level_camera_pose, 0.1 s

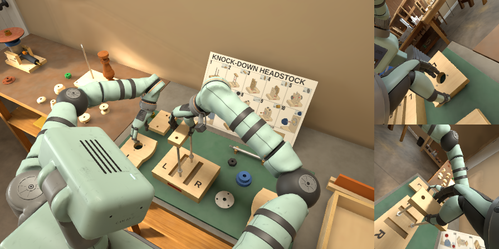R -34 645 570, -1 100 0, -85 -1 52, 37, tips 13 15 104, 21 65 105, 6 65 105. L -204 831 716, 0 100 0, 49 0 87, 55, tips 13 -6 105, 20 -73 106, 6 -73 105. Base. Camera 908, -2 74 68, 100 3 0
R492661393499600500415499552037t500500500i500500500m500500500 L449708429500600500549500587055t500500500i500500500m500500500 B500500500

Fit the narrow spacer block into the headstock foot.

R492662393500600500415500553022t501521495i499490498m500490497 Lm500499500
